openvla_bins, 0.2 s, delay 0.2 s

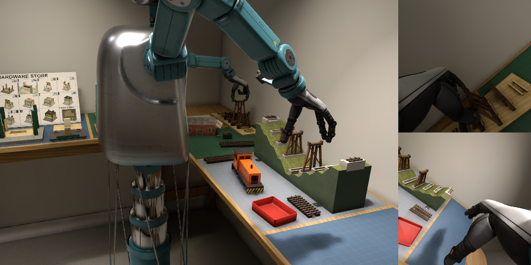R 274 13 916, -2 95 32, 97 -6 22, 96, tips 15 -12 123, 21 106 124, 4 106 125. L 224 -184 1956, -1 95 32, -93 11 -35, 43, tips 15 -7 125, 15 -86 126, 6 -44 74. Base. Camera 608, 2 -95 -32

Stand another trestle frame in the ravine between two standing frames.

128 128 128 128 128 128 255 128 128 128 128 128 128 128 128 128 128 128 128 128 128 128 95 128 127 128 128 131 128 128 128 128 128 128 128
